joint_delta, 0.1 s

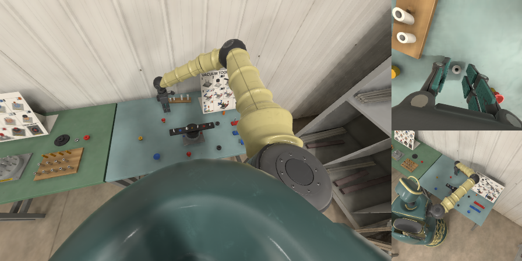R joints 92 35 57 81 98 59 -26, 840 -235 32, 0 0 -100, -94 35 0, 38. Torso joints 827. Base. Head -33 57. Camera 109 -39 803, 46 -30 -84, -54 -84 0

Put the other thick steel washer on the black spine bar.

R493497498495495492502500 B500500500 E500500
